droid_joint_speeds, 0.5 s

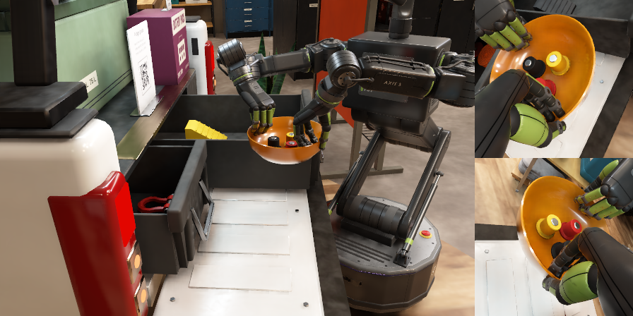R joints 82 41 -59 79 103 -91 -48, 524 -190 273, 3 -7 -100, 6 100 -6, 0, tips 15 36 124, 17 50 123, 5 53 123, -12 54 121, -27 55 109. L joints 98 11 -83 57 113 -84 -41, 535 -3 279, -8 18 -98, 0 98 18, 1, tips 15 -35 124, 22 -50 123, 4 -52 123, -13 -56 122, -28 -56 109. Torso joints 175. Camera 1388 430 721, -69 -56 -45, -62 78 -3

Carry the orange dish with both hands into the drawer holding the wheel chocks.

[-0.21, 0.63, 0.20, 0.51, 0.26, -0.09, -0.11, 1.00, 0.000, 0.000, 0.000, 0.000, 0.000, 0.000, 0.000, 0.000, 0.000, 0.000, 0.000, 0.000, 0.000, 0.000, 0.000, 0.05, -0.12, -0.02, 0.58, -0.10, 0.28, 0.73, 1.00, 0.000, 0.000, 0.000, -0.001, 0.003, -0.003, 0.000, 0.000, 0.000, 0.000, 0.000, 0.000, 0.000, 0.000, 0.000, 0.001]
